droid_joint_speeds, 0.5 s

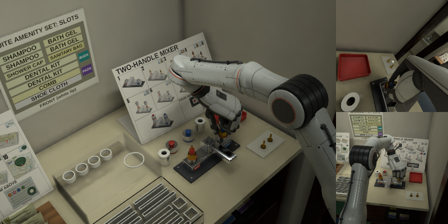R joints 2 37 74 -65 119 97, 616 -128 85, -1 1 -100, -73 -68 0, 9, tips 21 44 176, 22 86 178, 9 62 98, -14 57 88, -30 57 78. Torso joints 408. Base. Camera -11 595 964, 61 -47 -64, -64 -76 -6

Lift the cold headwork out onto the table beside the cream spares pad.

[-0.06, -0.65, 0.98, 0.09, -1.60, -0.49, 1.00, 0.002, -0.001, -0.001, 0.000, 0.000, 0.000, 0.000, 0.001, -0.014, -0.002, 0.004, -0.010, -0.002, 0.005, -0.012, 0.000, 0.000, 0.000, 0.000]
